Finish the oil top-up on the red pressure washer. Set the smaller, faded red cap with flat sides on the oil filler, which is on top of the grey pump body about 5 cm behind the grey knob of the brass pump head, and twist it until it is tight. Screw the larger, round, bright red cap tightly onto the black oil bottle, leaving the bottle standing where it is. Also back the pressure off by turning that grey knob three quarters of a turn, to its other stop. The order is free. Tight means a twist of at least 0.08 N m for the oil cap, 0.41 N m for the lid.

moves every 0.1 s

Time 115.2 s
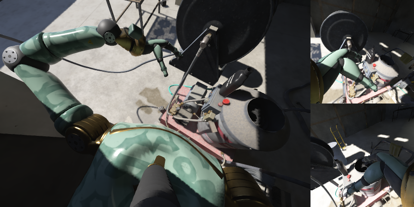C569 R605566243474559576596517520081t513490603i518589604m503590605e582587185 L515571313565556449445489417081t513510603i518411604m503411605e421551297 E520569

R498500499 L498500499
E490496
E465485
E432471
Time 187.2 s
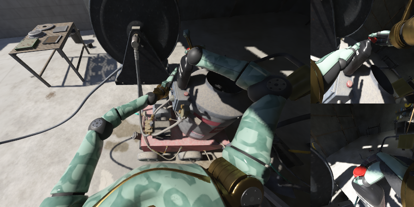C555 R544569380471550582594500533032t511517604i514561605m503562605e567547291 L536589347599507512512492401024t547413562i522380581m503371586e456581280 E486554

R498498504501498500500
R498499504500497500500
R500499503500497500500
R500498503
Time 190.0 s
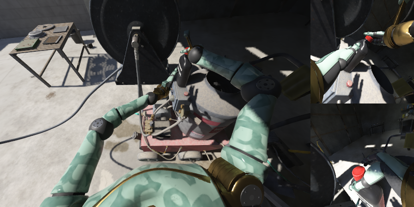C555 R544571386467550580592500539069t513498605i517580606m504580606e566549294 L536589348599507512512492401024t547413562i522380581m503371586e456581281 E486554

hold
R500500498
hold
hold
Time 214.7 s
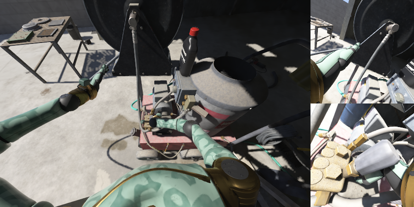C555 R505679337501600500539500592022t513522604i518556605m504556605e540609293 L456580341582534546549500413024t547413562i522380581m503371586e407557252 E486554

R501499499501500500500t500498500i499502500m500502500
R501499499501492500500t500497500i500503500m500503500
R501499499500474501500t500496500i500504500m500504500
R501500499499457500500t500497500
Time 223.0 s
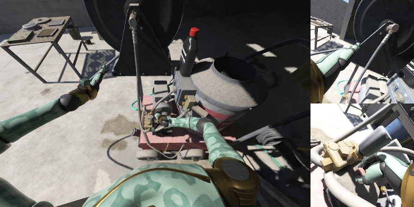C555 R504679336500600500473500596021t510522604i518555605m503557605e555606295 L456580341582534546549500413024t547413562i522380581m503371586e407557252 E486554

R502499499500531500500
R501500499500492500500t505511498m500493498
hold
hold
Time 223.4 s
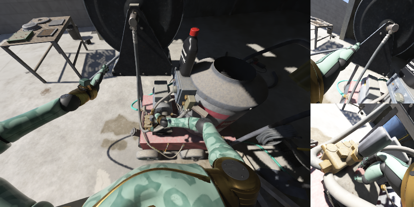C555 R504679337500600500473500596020t515523604i517554605m503556605e555606295 L456580341582534546549500413024t547413562i522380581m503371586e407557252 E486554

Rt499510497
hold
R502500498501501500500
R503499499501506500500
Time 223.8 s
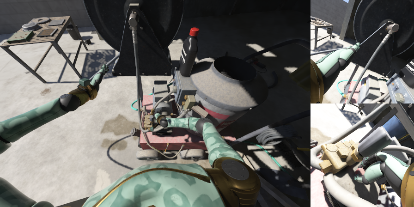C555 R504679337500600500474500597020t515523604i517555605m503557605e555606294 L456580341582534546549500413024t547413562i522380581m503371586e407557252 E486554

R504499499500513500500t498510498
R504499499500521500500e488508496
R504499499500523500500e486509495
R504500499500514500500
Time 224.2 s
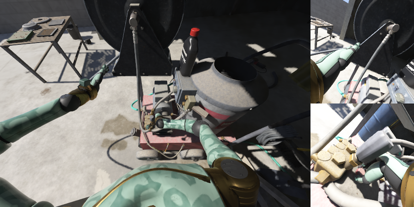C555 R505679336500600500501500600020t511523604i518554605m503558606e552609293 L457580341582534546549500413024t547413562i522380581m503371586e408557252 E486554

hold
hold
hold
hold
R501499499500500500500
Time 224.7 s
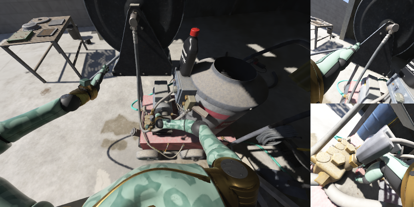C555 R505679337499600500502500600020t511523604i518554605m503558606e551609293 L457580341582534546549500413024t547413562i522380581m503371586e408557252 E486554

Rt503510497i499493498
hold
hold
R501499499500500500500
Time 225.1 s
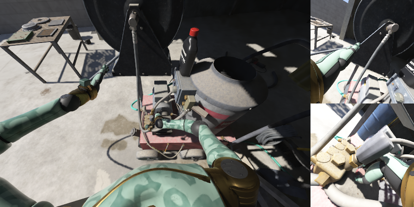C555 R504679337499600500502500600020t511523604i518554605m503557606e550609293 L456580341582534546549500413024t547413562i522380581m503371586e407557252 E486554

L501500498
hold
Rt504511497m501492497
R501499499
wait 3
Rt505510497
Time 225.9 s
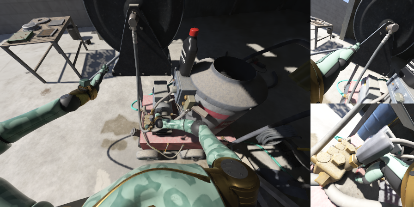C555 R504679337499600500501500600020t511523604i518553605m504557605e550609293 L456580341582534546549500413024t547413562i522380581m503371586e407557252 E486554

R503499498500500500500t502505499i500497499m500496499
R505499498501499499500t499500500i500501500m500501500
R505498498t499498500i500502500m500502500
R504495499500499500500t499499500i499500500m500500499 L501499498
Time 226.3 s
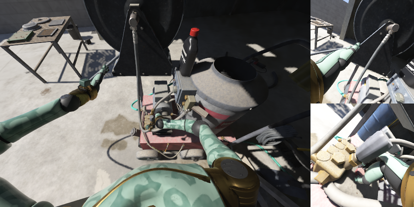C555 R505679337500600501500499600025t512521604i518557605m504559606e551609293 L456580341582534546549500413024t547413562i522380581m503371586e407557252 E486554

R503485499500495500500t499498500i499500500m500501500
R502473499500493500500m500501500
R501462499t500490500i500510499m500510500
R500456499500500500500t501496500i500506500m500503500e511482508
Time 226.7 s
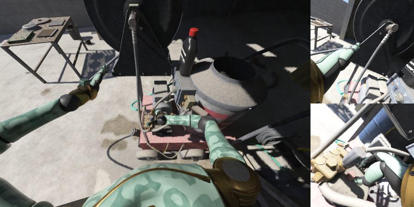C555 R505666337500600501494499600034t511516604i517561605m504564606e556603296 L456580341582534546549500413024t547413562i522380581m503371586e407557252 E486554

R498461497500507500500t501491500i500511500m500508500e502488506 L500500500
R495471496500513500500t501497500i500504500m500502500
R493484495500516500500t501495500i500505500m500504500 L501500499
R491493495500517500500t501498500i500501500m500501500
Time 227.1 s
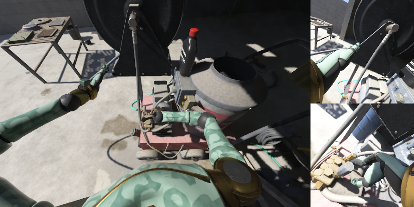C555 R502655335500600501513499599045t512511604i517568605m504568606e555600298 L456581342582534546549500413024t547413562i522380581m503371586e407557253 E486554

R491499494500517500500
R491501494500517500500t500501500i500499500m500499500
R491502494500517500500
R491502494500517500500
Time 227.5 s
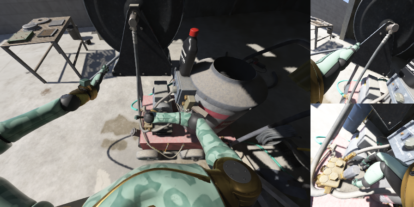C555 R498656333500600500538500592044t513511604i517567605m504568606e545602298 L456581342582534546549500413024t547413562i522380581m503371586e407557252 E486554

R492501495500515500500t500505500i500497500m500498499
R494501495500512500500t500502500i500498500m500498500
R496501496500509500500t500504500i500497500m500498500
R498501497500506500500t500499500i501500500
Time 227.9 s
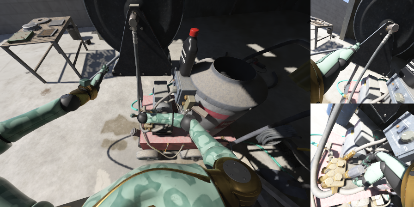C555 R496656332501600500553499584038t513514604i517565605m504566605e537603297 L456580342582534546549500413024t547413562i522380581m503371586e407557253 E486554

R499500498500503501500t500499500
Ri500501500
R501500499500500500500
Re498503498
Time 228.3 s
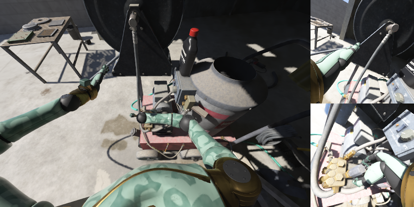C555 R495656331500600500555500584040t513513604i518566605m504565605e536603297 L456580342582534546549500413024t547413562i522380581m503371586e407557253 E486554

hold
hold
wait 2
R502499500
R502499501
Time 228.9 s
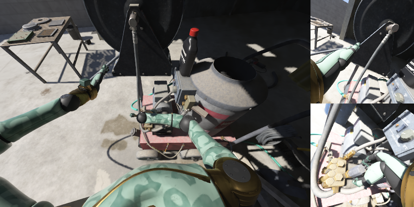C555 R495656332500600500555500584040t513513604i518566605m504565605e536603297 L456580342582534546549500413024t547413562i522380581m503371586e407557253 E486554

hold
hold
hold
Re498496502
R500500499e496486507
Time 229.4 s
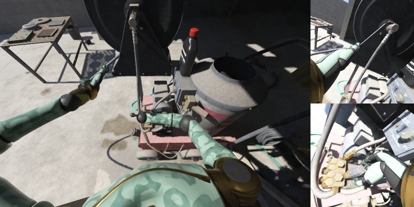C555 R495656332500600500555500584040t513513604i518566605m504565605e536603297 L456580342582534546549500413024t547413562i522380581m503371586e407557252 E486554

Re495481509
Re494478509
Re493476508
Re491477506
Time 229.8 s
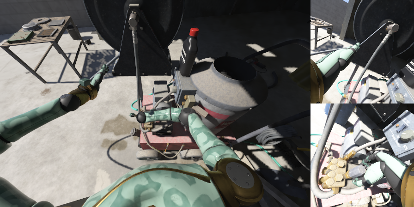C555 R495656332500600500555500584040t513513604i518566605m504565605e534593301 L456580342582534546549500413024t547413562i522380581m503371586e407557252 E486554

Re489477504
Rt500503500i500497500m500497500e488477502
Rt500511500i500489500m500489500e489484501
R501499499500499501500t500512500i500488500m500488500
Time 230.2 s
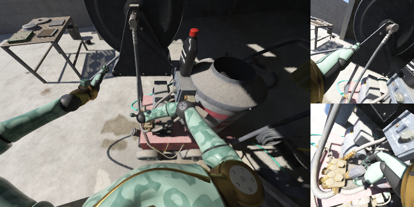C555 R495656332500600500555500584033t513516604i518562605m504562605e530584302 L456580341582534546549500413024t547413562i522380581m503371586e407557252 E486554

R501500499500497501500t500511500i500488500m500489500
R501500499500495500500t500503501i500499500
R501500500500482500500t500503499i500495498m500499499
R501500501500465500500t501514495i499487496m500497498
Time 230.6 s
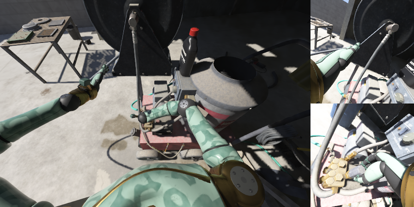C555 R495656332500600500543500590021t513521605i518557606m504552606e532582303 L456580342582534546549500413024t547413562i522380581m503371586e407557253 E486554

R501500501500456500500t502521492i499483494m500496497
R501500500500455500500i500485495
R500499500500455500500t499523491i500483494
R499499501500455500500t499525490i500481493m500496498
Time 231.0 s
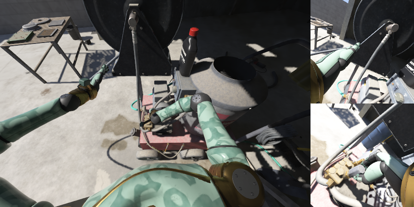C555 R495656333500600500478500598018t515523604i517557606m504550604e543576305 L456580342582534546549500413024t547413562i522380581m503371586e407557252 E486554

R498500501500454500500t499527489i500478492m500496499
R498499500500454500500t499526489
R498499500500455500500
R498500499500456500500
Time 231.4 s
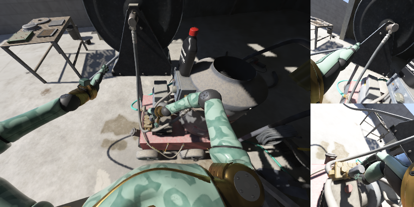C555 R495656333500600500421500562017t514524604i518557606m503549604e548572305 L456580341582534546549500413024t547413562i522380581m503371586e407557252 E486554

R498499498500470500500
R499499497500488500500
hold
hold
